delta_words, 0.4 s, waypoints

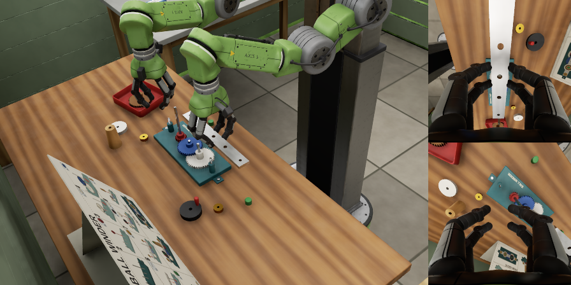R -240 765 1047, 1 100 0, 96 -1 -28, 29, tips 18 -23 146, 18 23 146, -18 22 146, -18 -22 146. L -78 766 877, 0 100 -1, -83 0 -56, 23, tips 18 20 146, 18 -20 146, -18 -20 146, -18 20 146. Base. Camera 1780, -7 67 74, 100 10 0

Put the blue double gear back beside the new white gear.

R left 40 away 17 ccw 49 tipleft 1 open 1t500500500i500501500m500501500r500499500 L left 64 up 1 away 91 tipaway 1 ccw 1 close 15t500475488i499535481m499536480r499463479 B500500500
